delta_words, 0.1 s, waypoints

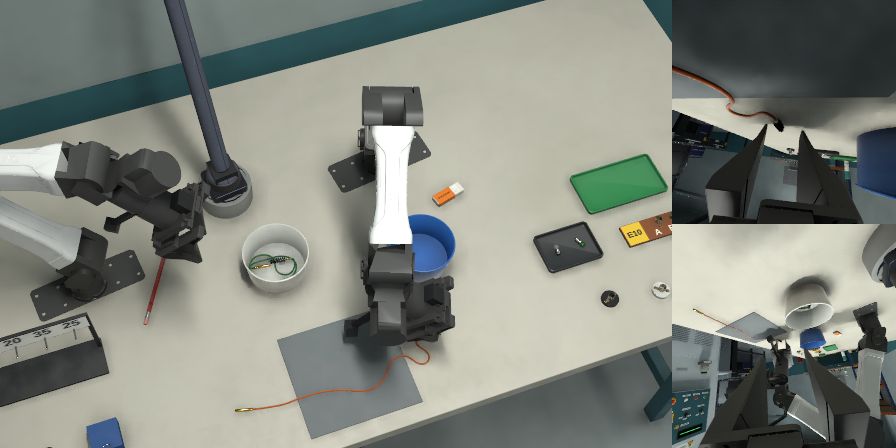R -220 1411 804, 70 71 -6, 5 2 100, 50. L 177 1564 729, 68 73 -1, 3 -2 100, 42. Camera 1582, 1 86 51, 100 -1 0

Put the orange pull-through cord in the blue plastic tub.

R up 1 tipaway 0 L right 1 down 4 near 1 cw 1 tipright 1
